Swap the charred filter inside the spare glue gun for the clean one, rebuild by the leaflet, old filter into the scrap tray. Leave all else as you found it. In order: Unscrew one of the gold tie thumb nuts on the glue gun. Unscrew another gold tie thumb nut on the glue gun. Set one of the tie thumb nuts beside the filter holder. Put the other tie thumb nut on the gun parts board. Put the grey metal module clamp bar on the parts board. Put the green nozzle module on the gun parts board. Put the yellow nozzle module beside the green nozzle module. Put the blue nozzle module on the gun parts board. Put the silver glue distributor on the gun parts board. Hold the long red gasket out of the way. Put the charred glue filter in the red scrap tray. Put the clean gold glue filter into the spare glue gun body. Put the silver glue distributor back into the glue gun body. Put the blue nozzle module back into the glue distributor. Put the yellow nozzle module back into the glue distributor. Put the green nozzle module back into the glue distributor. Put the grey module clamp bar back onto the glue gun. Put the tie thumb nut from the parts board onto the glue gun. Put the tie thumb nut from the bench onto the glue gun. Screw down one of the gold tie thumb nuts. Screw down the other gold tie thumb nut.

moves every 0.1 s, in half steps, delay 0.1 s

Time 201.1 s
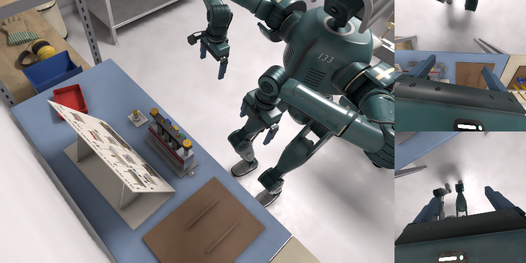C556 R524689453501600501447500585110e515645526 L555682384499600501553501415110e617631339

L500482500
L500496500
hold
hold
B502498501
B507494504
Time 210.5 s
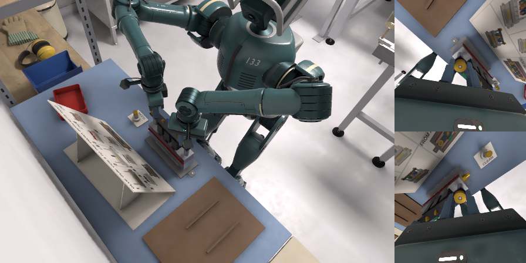C556 R474704409500600500461500592025e446649478 L503702377500600500401500511027e571620359

R500500500502396501500 L499500504500398500500
R500500500500436500500 L499500504500436500500
R500502500500478500500
L499500504502496501500
hold
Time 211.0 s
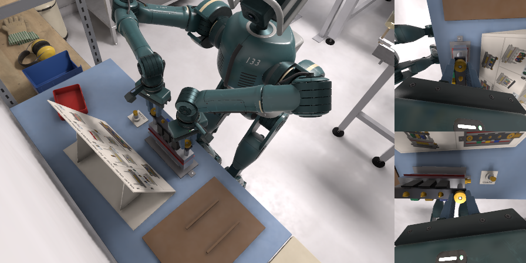C556 R474704409500600500416500554025e445652478 L503702377500600500412500452027e570619361

L500500500500500500500
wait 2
L500500500500502500500
R500502500500500500510 L500500500500502500510
R500502500500510500509 L499500502500510500507
R500500500500524500500 L499500502502524501500
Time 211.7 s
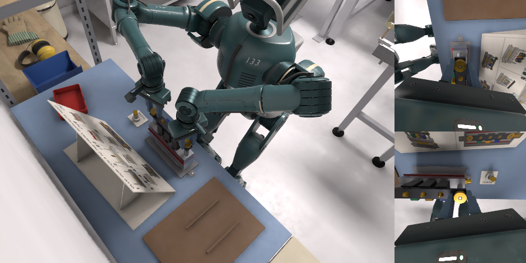C556 R474704409500600500417500555034e445652478 L503702377501600500412500453032e570619361

R500498500500556500500 L500500500502556501500
R500500500500590500500 L500500500500590500500
R500500500498606499500 L500502500500606500500
R500500500498610499500e505480504 L500500500500610500500
R500500500499610497500 L500500500500610500500
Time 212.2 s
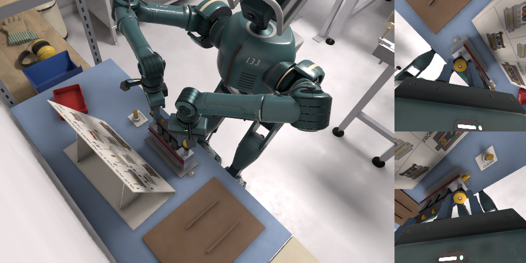C556 R474704409500600500483500599034e446649478 L503702377500600500406500533034e571626354

R500500500499610497500 L500500500500610500500
R500500500500610500500 L500502500501610498500e501522484
R500500500500610500500 L500500500501610498500
R500498500498612499500e508478502 L500500500500610500500
R500500500498612499500 L500500500502610501500
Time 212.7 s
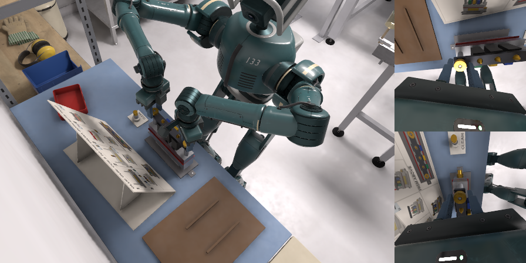C556 R474704409500600500577500564034e447645479 L503702377500600500481500598034e571633349

R500500500498610499500 L501500498503610499500
R500500500499610497500e508480502 L501500498500610500500e497522489
R500500500499610497500 L500502500500612500500
R500500500500610500500 L499500502500612500500
R500500500500610500500 L500500500501610498500e499520491
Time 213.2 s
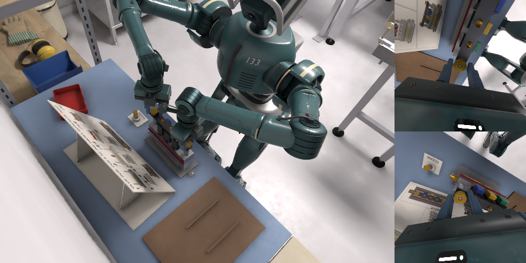C556 R474704409500600500597500476034e449640479 L503703377500600500569500573034e571639346

R498500499498612499500 L500500500501610498500
R500498500498610499500e514472502 L500500500500610500500
R500500500499610497500 L500502500500610500500
R500500500501610498500 L500500500501610498500e497516495
R500500500500610500500 L498500499501610498500
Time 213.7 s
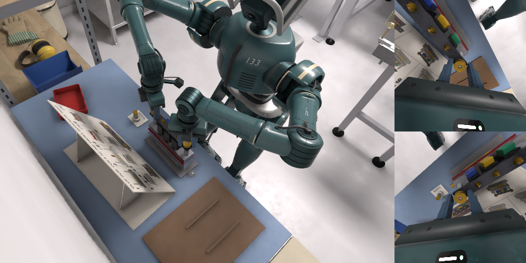C556 R474704409500600500518500402034e453633479 L503702377500600500595500468034e570645344

R500498500498612499500 L500500500501610498500
R500500500498608499486 L502500501501608498486e500516494
R500500500500562500500 L500500500500564500500
R500500500500504500500 L500500500500506500500
R500500500500450500500 L500502500500450500500
